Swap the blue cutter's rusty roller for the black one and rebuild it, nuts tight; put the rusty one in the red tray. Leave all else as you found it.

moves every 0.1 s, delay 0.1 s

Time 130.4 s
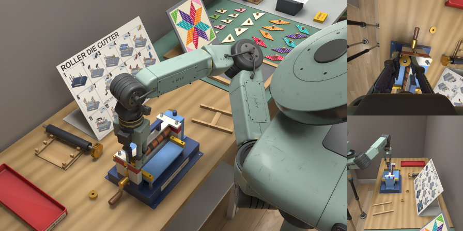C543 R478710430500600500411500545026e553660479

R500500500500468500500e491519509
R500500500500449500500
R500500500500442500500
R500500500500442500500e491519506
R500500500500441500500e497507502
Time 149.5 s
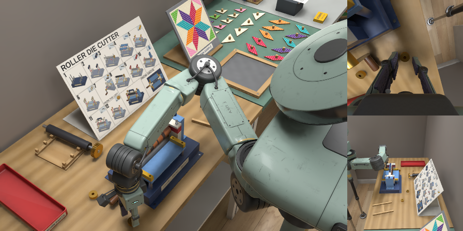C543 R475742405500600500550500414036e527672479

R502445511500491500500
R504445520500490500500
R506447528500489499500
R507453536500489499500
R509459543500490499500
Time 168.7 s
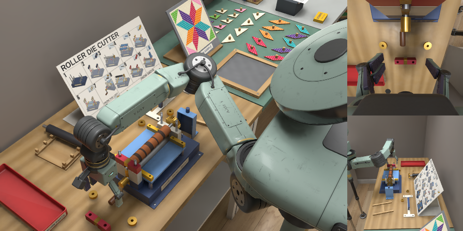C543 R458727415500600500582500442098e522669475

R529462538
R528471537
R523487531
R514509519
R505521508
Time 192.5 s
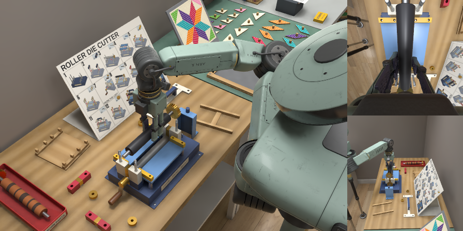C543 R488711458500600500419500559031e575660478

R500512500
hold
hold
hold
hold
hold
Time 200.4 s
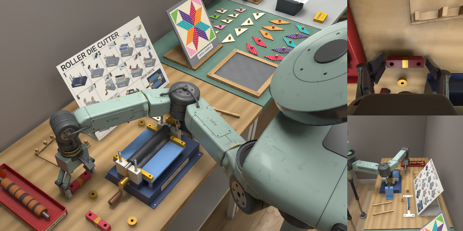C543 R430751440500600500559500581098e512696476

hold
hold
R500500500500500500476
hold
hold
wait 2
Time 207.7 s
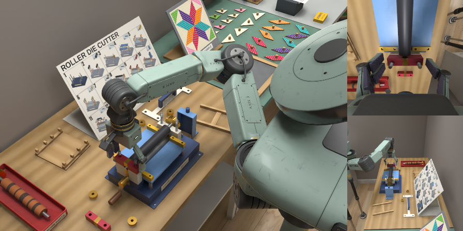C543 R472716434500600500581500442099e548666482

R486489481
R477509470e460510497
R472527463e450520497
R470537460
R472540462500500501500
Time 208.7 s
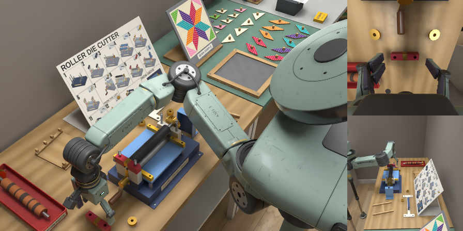C543 R451740404501600501581500442098e511674471

hold
hold
hold
R500505500
R499511500
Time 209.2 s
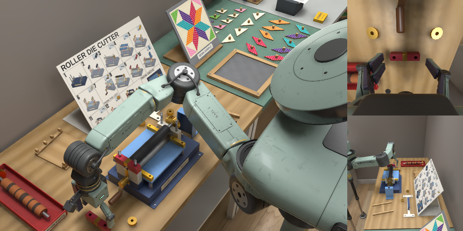C543 R451742404500600500581500442098e510675471

R499515500
R500517500
R501515500
R501512500
hold
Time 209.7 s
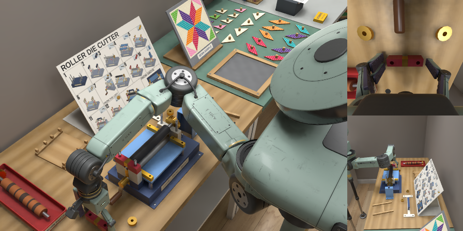C543 R451750404500600500581500442098e509678471

hold
R500500500
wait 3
R500500500500500500476
hold
hold
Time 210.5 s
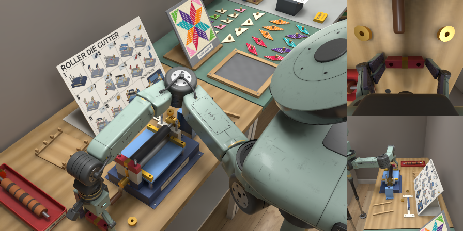C543 R450751404500600500581500442098e509679472

hold
hold
hold
hold
hold
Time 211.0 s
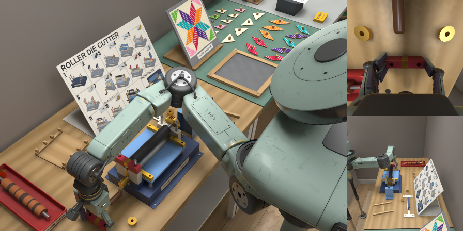C543 R450751404500600500581500442084e509679472

R500494501
R500484501
R502469503
R506454508
R512446516
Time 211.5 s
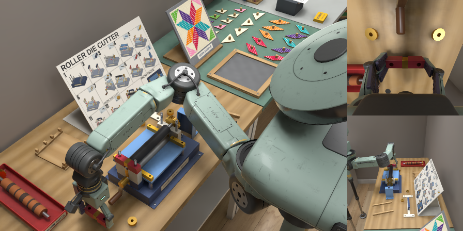C543 R451741405500600500581500442083e511676472

R518446524
R524451532
R528458537
R530463541
R532468542
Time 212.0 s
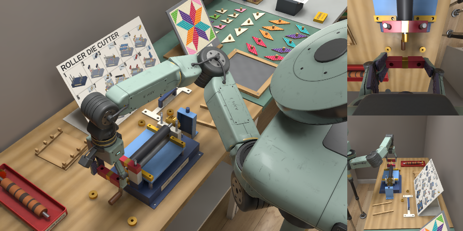C543 R463714421499600500581501442083e530665477

R533473545
R535477547
R536481549
R537485550e550507502
R537489550e551500496
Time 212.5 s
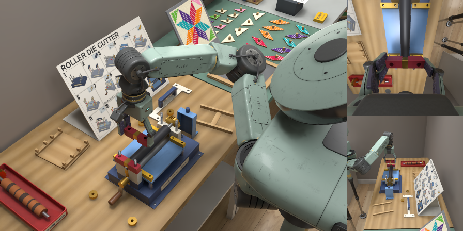C543 R481700447499600500582500442083e557667483

R537494550e551497491
R537501550e549497488
R533511545e541506491
R525518533e532504491
R513521517e520499492
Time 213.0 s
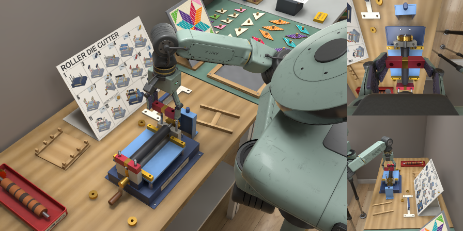C543 R499701473500600500581500442083e583668480

R504517506
R500508501
R500502500
hold
hold
hold
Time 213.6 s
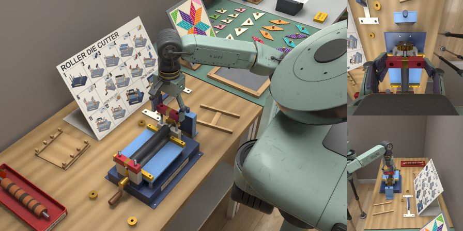C543 R501707476500600500581500442083e589669478

R500502500
R500503500
R500504500
R500505500
R500505500
R500505500
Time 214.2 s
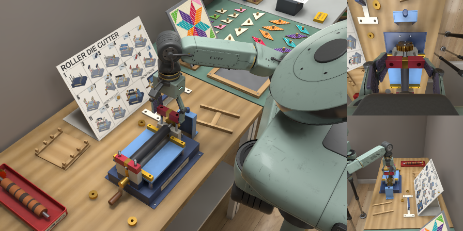C543 R501709476500600500581500442083e589670478

R500505500
R500505500
R500505500
R500505500
R500505500
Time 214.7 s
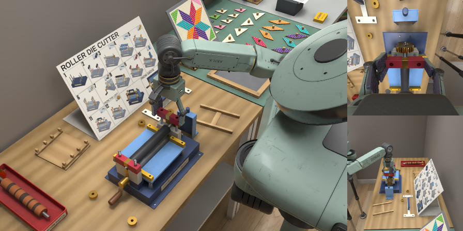C543 R501712476500600500581500442083e589671479

R500505500
R500505500
R500505500
R500505500
R500505500
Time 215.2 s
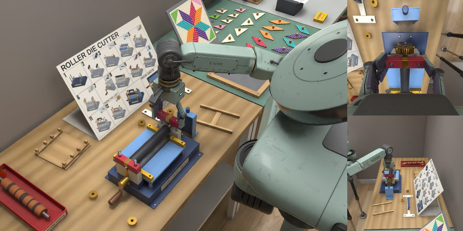C543 R501715476500600500581500442083e590672479

R500505500
R500505500
R500505500
R500505500
R500505500
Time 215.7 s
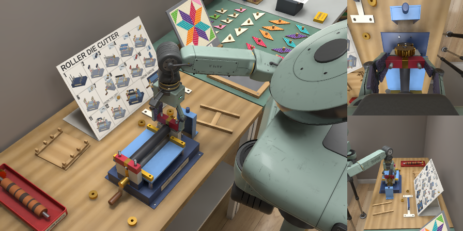C543 R501718476500600500581500442083e590674479

R500505500
R500505500
R500504500
hold
R500500500
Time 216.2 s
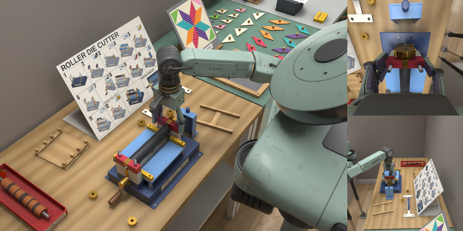C543 R501720476500600500581500442083e590675480

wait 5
R500500500500500500511
hold
hold
hold
hold
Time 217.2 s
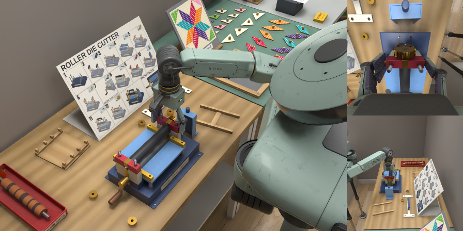C543 R501720476500600500581500442094e590675480

hold
R500497500
R500489500
R500482500500504500500
R500477500500519500500
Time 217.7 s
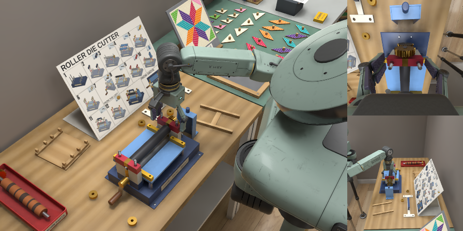C543 R501718476500600500581500442094e590674479

R501474501500534500500
R503475503500543500500
R504478506500549500500e503483491
R506482509500551501500e502500499
R509486513500551501500e505501498
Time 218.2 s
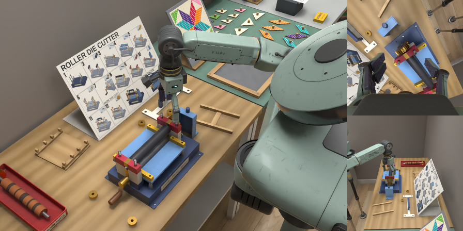C543 R503704478500600500521500402094e591663475

R512492516500550500500e508500496
R513497517500550500500e509499495
R513503517500550500500e509503497
R514507518500551500500e510502496
R513510517500550500500e509504497
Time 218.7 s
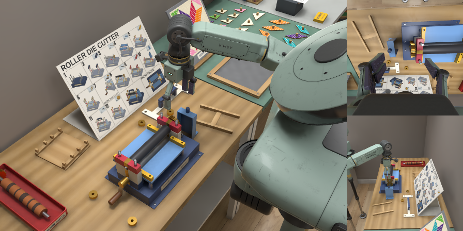C543 R509702487500600500431500427094e595664473

R512511515500550500500e508504497
R511512514500550500500e508498494
R511514514500551500500e508503497
R509515513500550500500e507506499
R507517511500546500500e506501497
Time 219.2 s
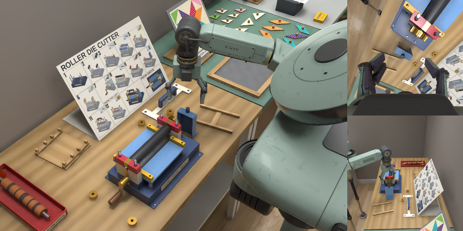C543 R515709495500600500401500514094e600665471

R505514507501533499500
R502510502501519500500
R501506500
R500501500500502500500
R500500500
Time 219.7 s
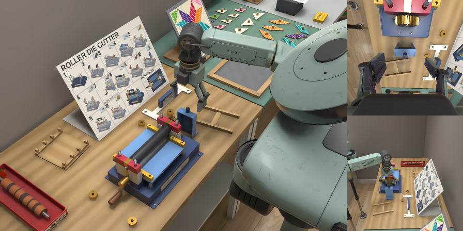C543 R517714498500600500417500555094e602665470

hold
R500502500500499500460
R500509500500500500460
R500517500500501500460
R500519500500500500460
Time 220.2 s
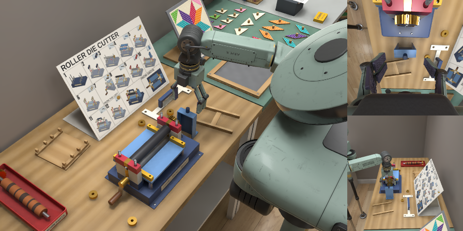C543 R517716498500600500417500555091e602665470

R500516500500500500460
R500509500500500500460
R499502500500500500466
hold
hold
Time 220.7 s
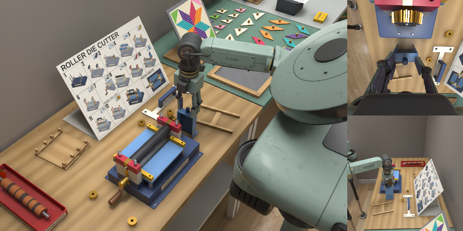C543 R517723498500600500417500556044e603668471

hold
hold
R500500500500500500467
hold
hold
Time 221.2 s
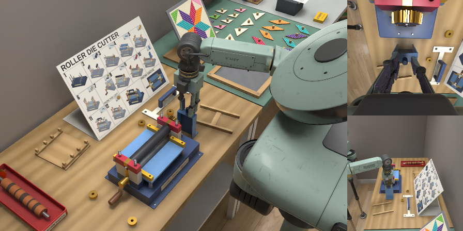C543 R517723498500600500417500556026e603668471

hold
hold
hold
hold
hold
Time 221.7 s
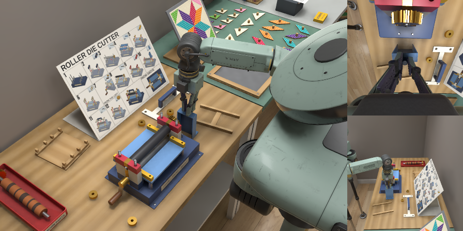C543 R517723498500600500417500556012e603668471

R500497500
R500490500
R498481498
R493469491500501500500e493491500
R488462484500502500500e489497505
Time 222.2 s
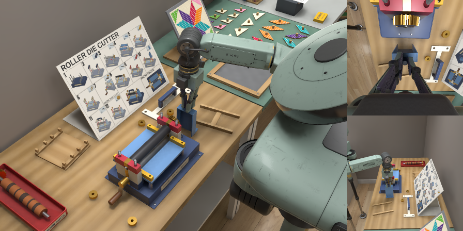C543 R516717497500600500417500556012e602666470

R485468479500502500500e487497506
R483479478e486498507
R483491478e486500508
R486500482e489505508
R490503486e492505506
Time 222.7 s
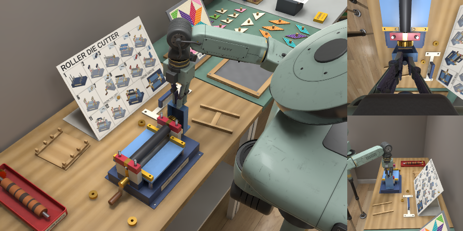C543 R508705486500600501418500558012e595664473

R494503491
R497501496
hold
hold
hold
R500501500500501500500
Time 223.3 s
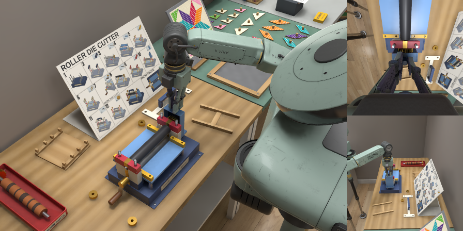C543 R506705482500600500418500558012e593665475

R499502499500503500500
R499503499
R499504500
R500505500
R500505500
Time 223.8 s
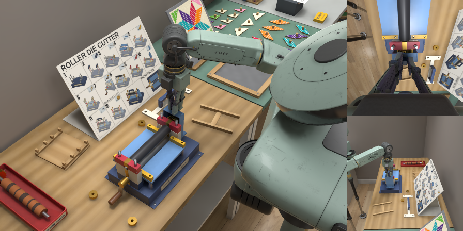C543 R505707482500600500420500560012e593665475

R500505500
R500505500
R500505500
R500505500
R500504500
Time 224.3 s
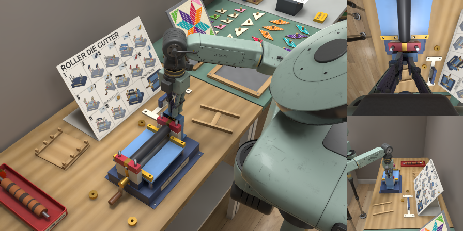C543 R505710482500600500420500560012e594667475

R500504500
R500503500
hold
R500501500
hold
R500501500500500500524
hold
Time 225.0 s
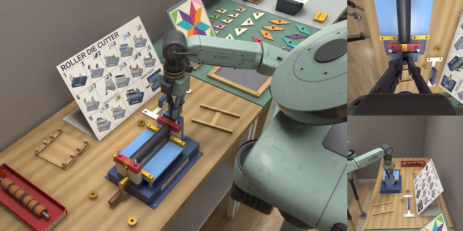C543 R505711482500600500420500560012e594667475

hold
hold
hold
hold
hold
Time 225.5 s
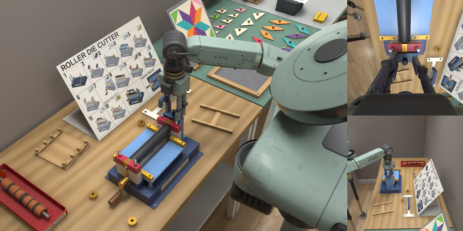C543 R505712482500600500420500560036e594667475

R500493500
R500484500
R500479506
R499480516
R499489533
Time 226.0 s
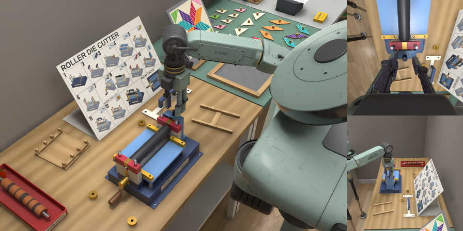C543 R505706483500600500420500560036e593665475

R498502548
R498513556
R498519556500499500500e485517513
R498522554501499500500e484518513
R498525554
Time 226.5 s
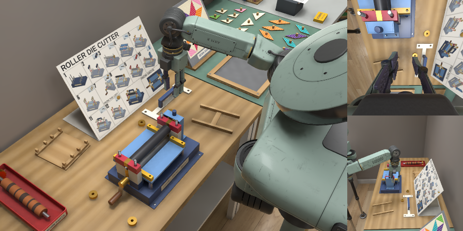C543 R504707508500600499420501559036e586669479

R498527553
R498530553501499500500
R498533548
R498536544
R499534532
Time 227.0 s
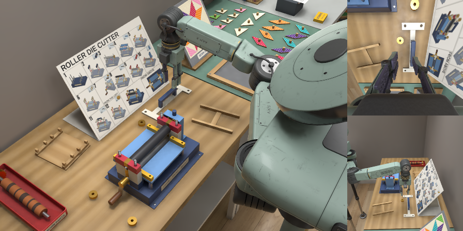C543 R502723536500600499419501558036e573678485

R499527517
R500515506
hold
R500501500501499500500
hold
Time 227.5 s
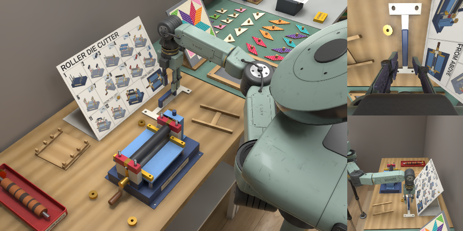C543 R501734546500600499419501558036e569684487

hold
R500503500
R500508500
R500514500
R500517500
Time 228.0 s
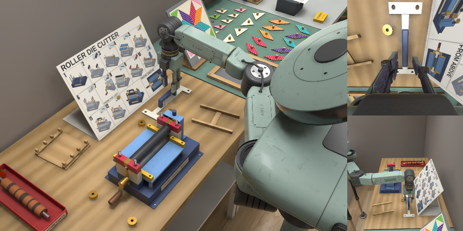C543 R501736545500600500418500558036e569685487

R500516500
R500513500
R500508500
R500503500
hold
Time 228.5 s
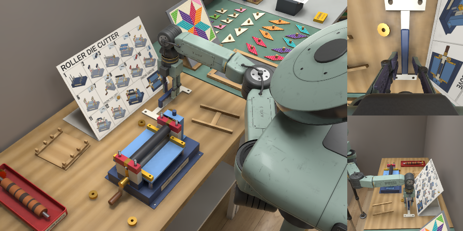C543 R501743546500600500418500558036e570688488

hold
R500500500500500500464
hold
hold
hold
hold
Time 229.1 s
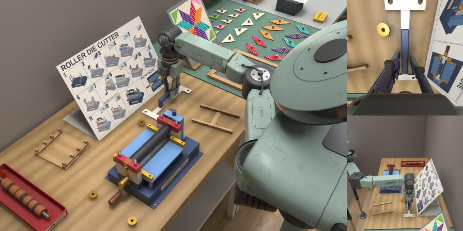C543 R501743546500600500418500558022e570689488

hold
hold
hold
R500498500
R500489499
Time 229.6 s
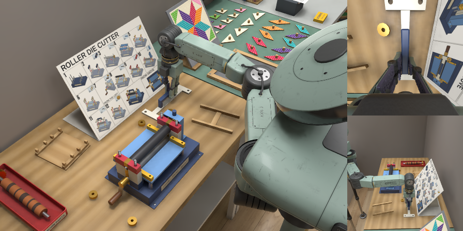C543 R501743546500600500418500558015e570689488

R499478495
R497466483
R495458469
R493459460
R493463456
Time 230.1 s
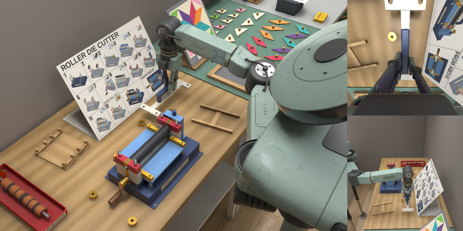C543 R500730538500600501418500558015e573681486

R492466453e511484493
R492468450
R492470450
R491472449
R491473447
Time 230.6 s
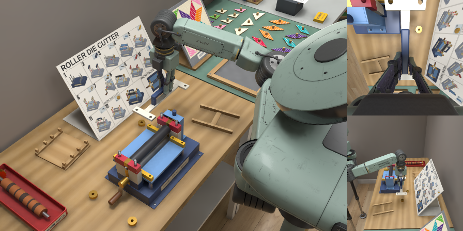C543 R497711512500600501418500558015e579671482

R491475447
R491476447
R491478445
R490482445
R490487445e491487495
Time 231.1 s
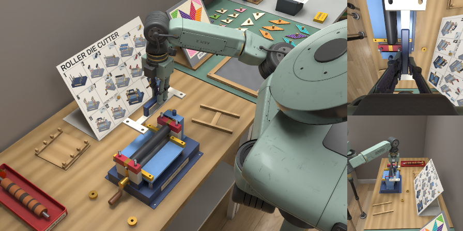C543 R493698483500600501418500558015e579660477

R492496451e491492497
R493505460
R496513477
R498515491
R499509498
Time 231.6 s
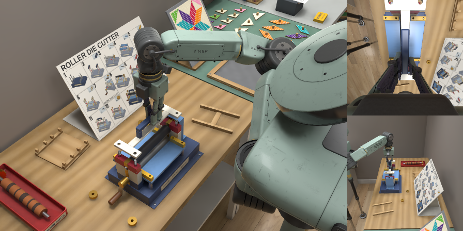C543 R489697460501600501418500558015e576655475

hold
hold
hold
hold
R500501500
R500503500
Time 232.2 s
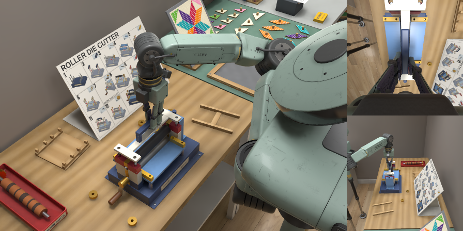C543 R489700459500600500418500558015e576656476

R500504500
R500504500
R500504500
R500505500
R500505500
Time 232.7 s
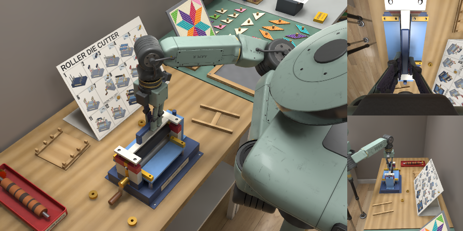C543 R489702459500600500418500558015e576657476

R500504500
R500504500
R501505500
R501505500
R500504500
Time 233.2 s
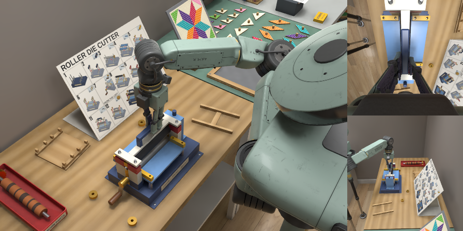C543 R489705459501600500418500558015e576658477

R499504500
R499504500
hold
hold
R500501500500500500518
hold
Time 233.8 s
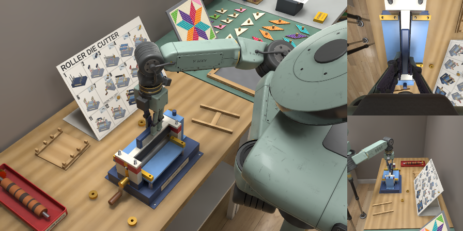C543 R489707459500600500418500558015e576659477

hold
hold
hold
hold
R500497500
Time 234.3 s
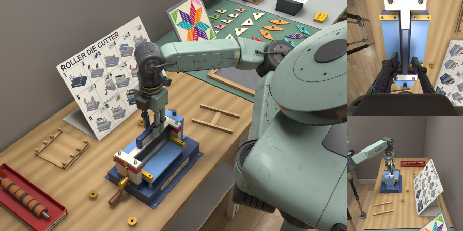C543 R489707459500600500418500558033e577659477

R500489500
R500480497500497500500
R497471489500485500500
R493470477500472500500e481499504
R489478462500461500500e470504508
